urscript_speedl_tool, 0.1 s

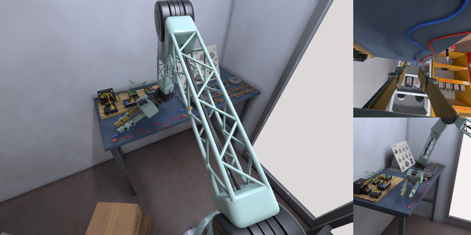R -340 680 654, -79 39 -47, 51 0 -86, 45. Base. Camera 744, 0 68 73, 100 0 0

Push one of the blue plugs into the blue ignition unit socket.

speedl(in_tool([0.010, 0.006, 0.014, 0.00, 0.00, 0.00]), a=5)
rq_move(189)
set_base([0.000, 0.000, 0.00])
